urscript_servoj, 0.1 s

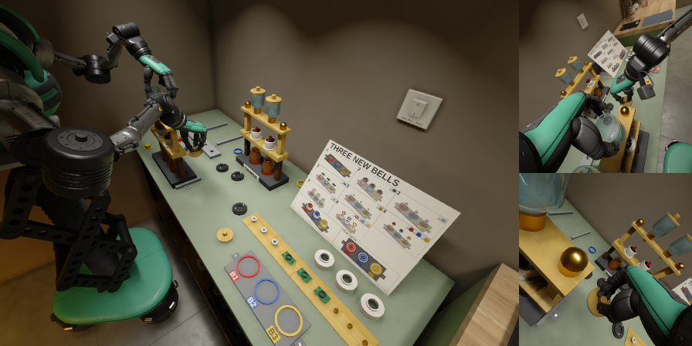R joints 48 67 -66 125 40 -59 49, 433 -187 964, 0 0 -100, 97 25 0, 7, tips 14 33 124, 24 53 126, 6 56 125, -10 43 56, -22 41 51. L joints 55 26 -49 119 60 -85 31, 388 -44 1118, -15 -15 -98, -71 71 0, 52, tips 15 -10 124, 24 -77 126, 6 -78 125, -10 -43 56, -22 -42 50. Torso joints 361. Base. Camera 173 -912 1443, 48 61 -62, 80 -59 4
servoj([0.8320, 1.1718, -1.1463, 2.1781, 0.7027, -1.0219, 0.8585]) # right
rq_move(236) # right
set_thumb([0.014, 0.033, 0.124]) # right
set_index([0.024, 0.053, 0.126]) # right
set_middle([0.006, 0.056, 0.125]) # right
set_ring([-0.010, 0.043, 0.056]) # right
set_little([-0.022, 0.041, 0.051]) # right
servoj([0.9563, 0.4605, -0.8557, 2.0690, 1.0432, -1.4836, 0.5331]) # left
rq_move(116) # left
set_thumb([0.015, -0.010, 0.124]) # left
set_index([0.024, -0.077, 0.126]) # left
set_middle([0.006, -0.078, 0.125]) # left
set_ring([-0.010, -0.043, 0.056]) # left
set_little([-0.022, -0.042, 0.050]) # left
set_torso([0.361])
set_base([0.000, 0.000, 0.0000])

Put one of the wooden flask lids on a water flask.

servoj([0.8898, 1.1801, -1.0996, 2.2271, 0.7930, -1.1010, 0.8332]) # right
rq_move(255) # right
set_thumb([0.016, 0.042, 0.122]) # right
set_index([0.022, 0.049, 0.124]) # right
set_middle([0.006, 0.053, 0.124]) # right
set_ring([-0.011, 0.043, 0.056]) # right
set_little([-0.021, 0.041, 0.052]) # right
servoj([0.9823, 0.4539, -0.8377, 2.0651, 1.0685, -1.5089, 0.5377]) # left
rq_move(100) # left
set_thumb([0.015, -0.006, 0.124]) # left
set_index([0.024, -0.081, 0.126]) # left
set_middle([0.006, -0.082, 0.125]) # left
set_ring([-0.010, -0.042, 0.056]) # left
set_base([0.000, 0.000, 0.0002])
